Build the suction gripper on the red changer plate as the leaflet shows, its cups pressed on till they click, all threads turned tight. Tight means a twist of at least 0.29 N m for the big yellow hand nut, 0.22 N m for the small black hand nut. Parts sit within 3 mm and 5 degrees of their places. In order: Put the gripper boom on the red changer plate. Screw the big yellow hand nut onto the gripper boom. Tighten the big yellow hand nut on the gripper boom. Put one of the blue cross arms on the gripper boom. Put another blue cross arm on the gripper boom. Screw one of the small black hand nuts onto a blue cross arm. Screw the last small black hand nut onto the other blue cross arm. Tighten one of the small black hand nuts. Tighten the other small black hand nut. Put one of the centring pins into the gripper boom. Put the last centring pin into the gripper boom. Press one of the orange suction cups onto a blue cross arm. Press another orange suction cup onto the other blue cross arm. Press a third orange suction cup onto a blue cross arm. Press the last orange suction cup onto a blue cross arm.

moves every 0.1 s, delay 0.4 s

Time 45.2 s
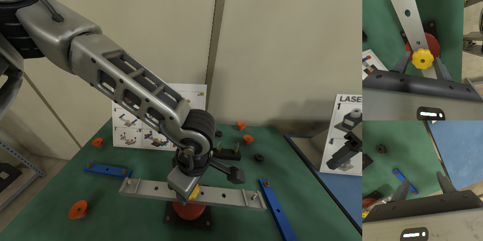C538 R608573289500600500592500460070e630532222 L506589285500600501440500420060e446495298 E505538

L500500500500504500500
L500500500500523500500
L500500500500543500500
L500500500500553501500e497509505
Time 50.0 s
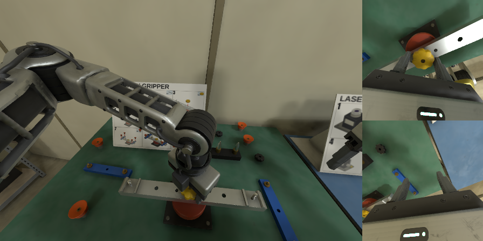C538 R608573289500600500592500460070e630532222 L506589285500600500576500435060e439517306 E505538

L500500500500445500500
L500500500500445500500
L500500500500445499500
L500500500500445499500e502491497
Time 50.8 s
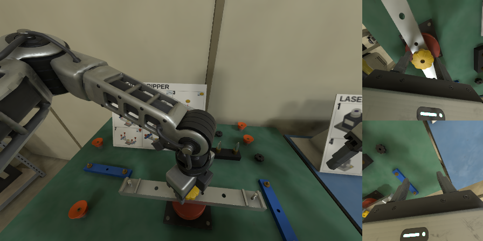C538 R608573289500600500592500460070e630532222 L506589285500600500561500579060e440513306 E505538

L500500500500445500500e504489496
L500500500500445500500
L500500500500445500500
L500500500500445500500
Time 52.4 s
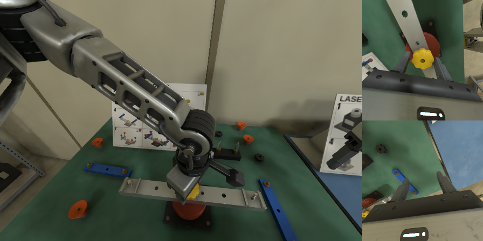C538 R608573289500600500592500460070e630532222 L506589285500600500438500422060e446497299 E505538

hold
L500500500
L500500500500503500500
L500500500500522500500
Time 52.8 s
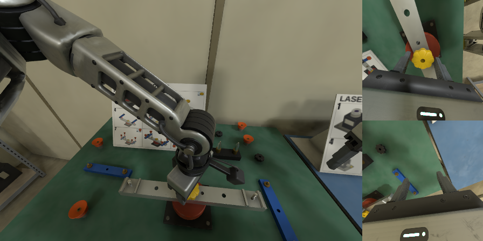C538 R608573289500600500592500460070e630532222 L506589285500600500439500421058e446497299 E505538

L500500500500543500500
L500500500500554500500
L500500500500555500500e496510505
L500500500500555500500
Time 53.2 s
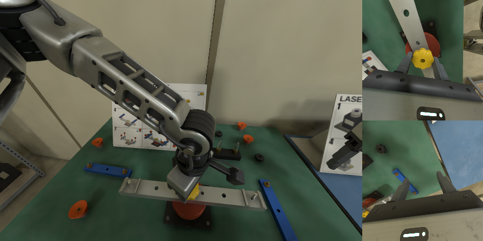C538 R608573289500600500592500460070e630532222 L506589285500600500438500422050e446497299 E505538

L500500500500555500500
L499500500500555501500
L499500500500555501500
L499500500500556501500e498507503
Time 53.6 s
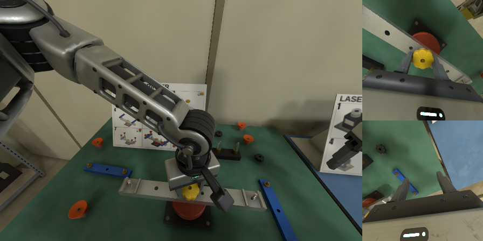C538 R608573289500600500592500460070e630532222 L506589285500600500402500481050e444501301 E505538

L499500500500556501500
L499500500500555501500
L499500500500555501500
L499500500501555501500
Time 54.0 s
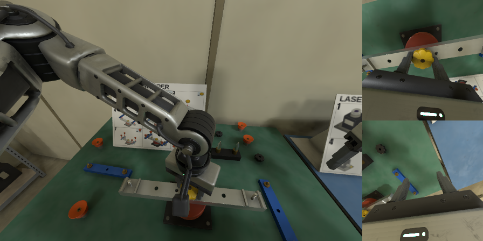C538 R608574289500600500592500460070e630532222 L506589285500600500418500558050e442506303 E505538

L499500500501555501500e498505502
L499500500501556501500
L499500501501556501500
L499500501501555500500e499504501
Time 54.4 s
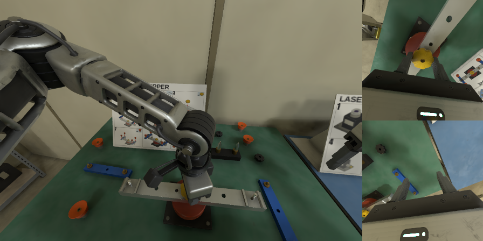C538 R608574289500600500592500460070e630532222 L506590285500600500486500599050e441510305 E505538

L499500501501555500500
L499500501501556500500
L499500501501556500500
L499500501501555500500
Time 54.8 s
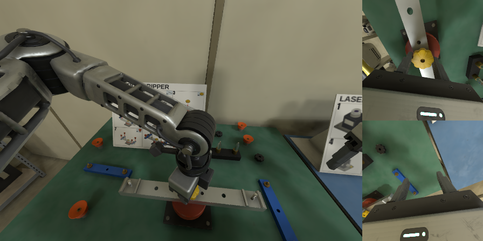C538 R608573289500600500592500460070e630532222 L506590285500600500562500578050e440513306 E505538

L499500501501555500500e499502500
L500500501501555500500
L500500501501555500500
L500500501501556500500
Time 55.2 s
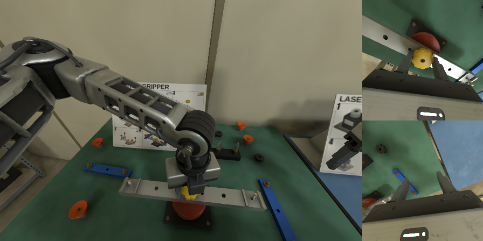C538 R608574289500600500592500460070e630532222 L506590285500600500600500508050e439516306 E505538

L500500501500556500500e498502501
L500500501500555500500
L500500501500551500500
L500500501500533500500
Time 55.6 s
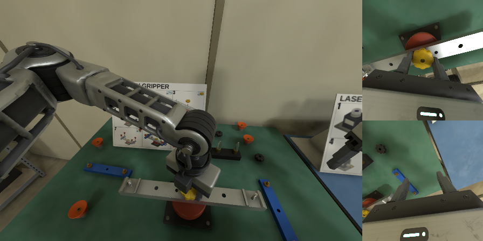C538 R608573289500600500592500460070e630532222 L506589285500600500575500434050e439517307 E505538

hold
L500500500500502500500
hold
L500500500500500500510
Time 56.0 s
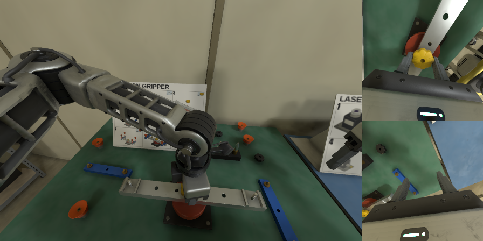C538 R608573289500600500592500460070e630532222 L505590285500600500506500400050e439519307 E505538

hold
hold
hold
L500500500500496500500
